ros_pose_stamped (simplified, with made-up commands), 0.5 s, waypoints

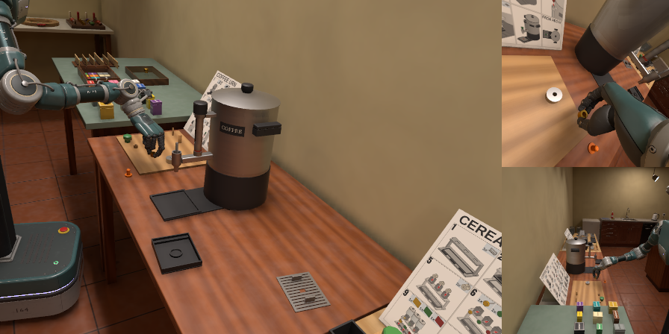R 510 -245 70, 1 0 -100, 76 -65 1, 11, tips 15 33 124, 24 58 126, 6 60 125, -10 40 60, -21 40 55. Base. Camera 448 -1479 656, 29 85 -45, 96 -27 12
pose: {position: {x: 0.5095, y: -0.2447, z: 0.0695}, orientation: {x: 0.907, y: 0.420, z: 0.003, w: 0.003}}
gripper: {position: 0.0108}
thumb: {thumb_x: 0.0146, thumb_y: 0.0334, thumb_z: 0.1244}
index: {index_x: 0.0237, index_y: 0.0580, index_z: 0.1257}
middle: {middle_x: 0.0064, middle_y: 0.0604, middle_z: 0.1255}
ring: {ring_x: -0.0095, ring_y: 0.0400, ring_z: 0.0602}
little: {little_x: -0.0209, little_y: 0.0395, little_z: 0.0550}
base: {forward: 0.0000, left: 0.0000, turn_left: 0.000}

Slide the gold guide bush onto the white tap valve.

pose: {position: {x: 0.4923, y: -0.3436, z: 0.1462}, orientation: {x: 0.907, y: 0.420, z: 0.001, w: -0.002}}
gripper: {position: 0.0000}
thumb: {thumb_x: 0.0158, thumb_y: 0.0421, thumb_z: 0.1222}
index: {index_x: 0.0226, index_y: 0.0536, index_z: 0.1243}
middle: {middle_x: 0.0061, middle_y: 0.0559, middle_z: 0.1239}
ring: {ring_x: -0.0100, ring_y: 0.0413, ring_z: 0.0566}
little: {little_x: -0.0212, little_y: 0.0409, little_z: 0.0517}
base: {forward: 0.0001, left: 0.0000, turn_left: -0.001}
